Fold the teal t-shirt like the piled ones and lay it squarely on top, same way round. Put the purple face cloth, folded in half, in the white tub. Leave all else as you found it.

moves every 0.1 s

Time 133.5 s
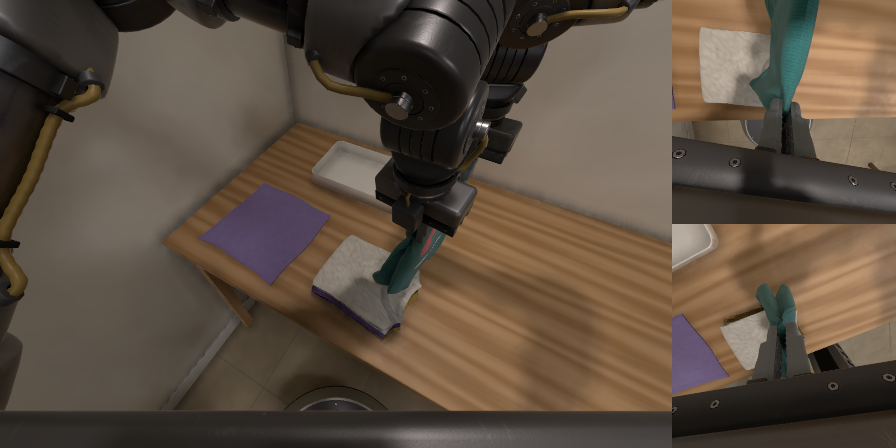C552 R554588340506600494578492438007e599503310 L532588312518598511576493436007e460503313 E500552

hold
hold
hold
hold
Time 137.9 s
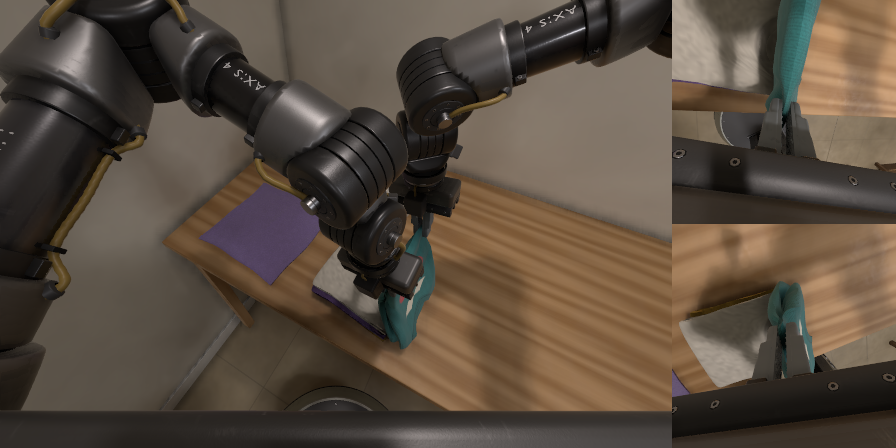C552 R543612331520597489581477447007e579510320 L523612301530595507581479445007e455522324 E500552

R487516508500500498500 L486516509499500498500
R486516508499500498500 L486516508
R486516509 L486516508500501498500
R486515509500500499500 L486515509
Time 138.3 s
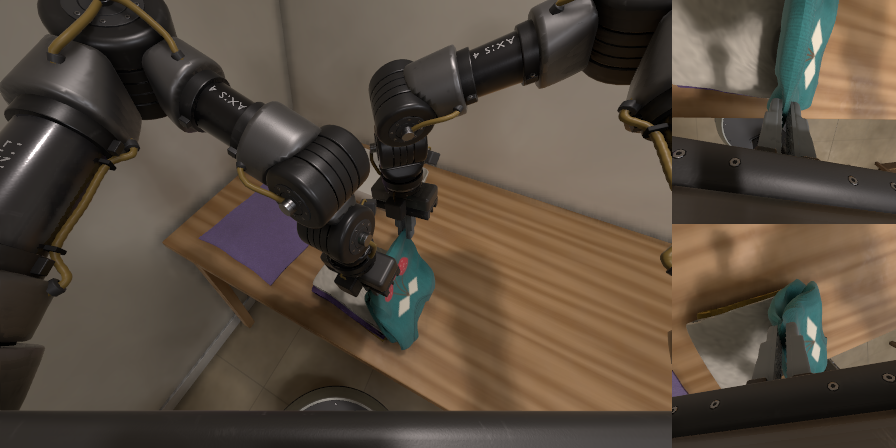C552 R537619335522597488581475447007e571517324 L517619304532594506580476445007e447528327 E500552

R487515509500500499500 L487515509499500499500
R487515509499500499500 L487515508499500499500
R487516508499500499500 L487515508499500498500
R487515508500500498500 L487515509
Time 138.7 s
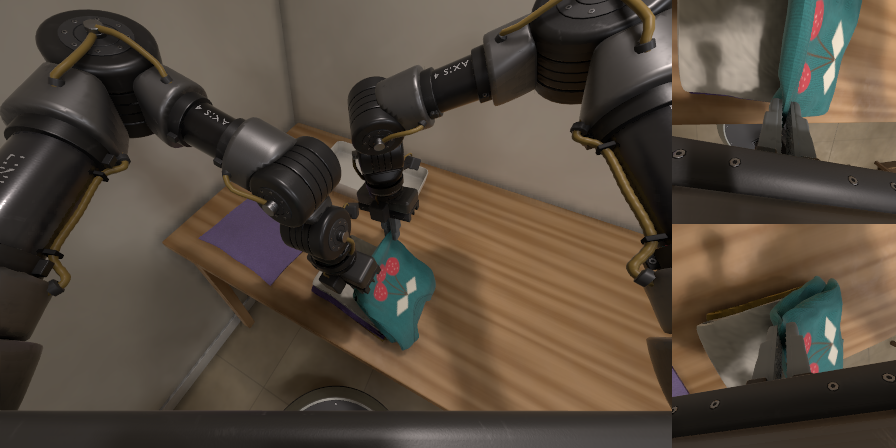C552 R531626338524596486580472447007e562523327 L511626308534594505579474445007e438536329 E500552

R487515508500500498500 L487515508499500499500
R487514508 L487514508499500499500
R488514508499500499500 L488514508499500498500
R488513508 L488513508
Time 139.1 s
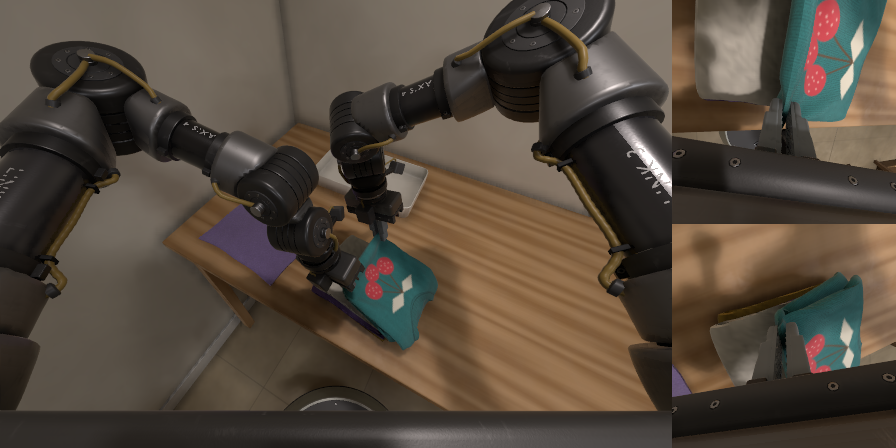C552 R526632342526595485580470448007e553530328 L506632311536593504579472445007e429543330 E500552

R488512507500500499500 L487512508500500499500
R487511508500500499500 L488511508500500499500
R488510508 L488510507
R489509508500500499500 L488509507499500499500
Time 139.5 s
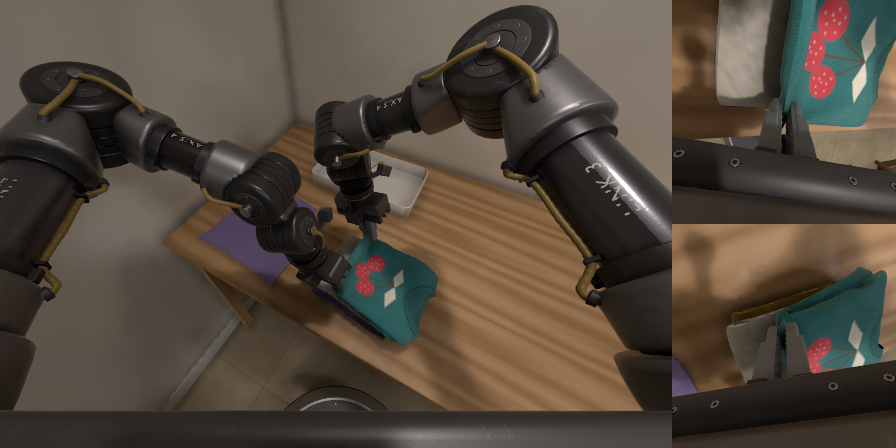C552 R521636345527595485579469448007e546535327 L501637315537593503578471445007e422548329 E500552

R489509507500500499500 L488509507499500498500
R489508507500500499500 L489508507
R489507507500500499500 L490507507
R490506506500500499500 L491506506
